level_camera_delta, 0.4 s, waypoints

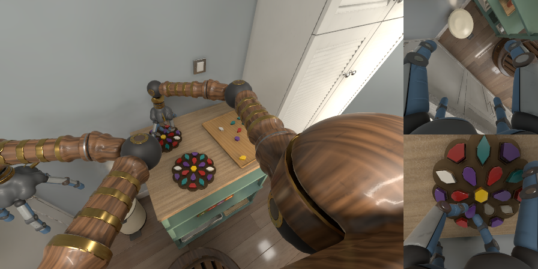R -230 686 697, 0 100 -1, -93 0 36, 21, tips 0 -21 179, 139 0 163, 0 20 178, -139 0 163. L -579 595 224, 0 100 0, 85 0 53, 195, tips 0 110 179, 110 0 179, 0 -110 179, -110 0 179. Base. Head -32 46. Camera 714, 0 72 69, 100 0 0

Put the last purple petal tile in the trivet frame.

R500499500500501499504t500499500i500500500m500502501r500500500 L500500500500500500500 B500500500 E498500
